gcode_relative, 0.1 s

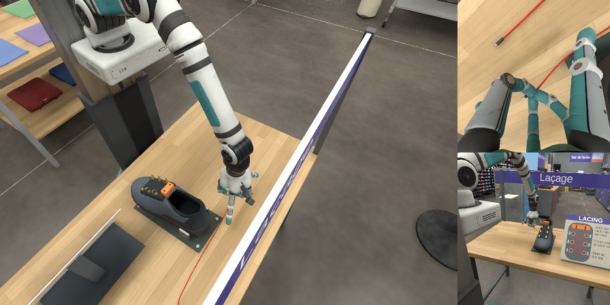R 657 -44 61, 0 0 -100, -98 -19 0, 1, tips 0 -8 133, 100 -32 140, 6 6 133, -7 8 134, -101 -32 139. Base. Camera 915 -379 849, -39 46 -80, 76 65 0

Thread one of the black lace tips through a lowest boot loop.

G91 G1 X0.1 Y-0.3 Z10.7 A0.0 B0.0 C0.0 S0.0
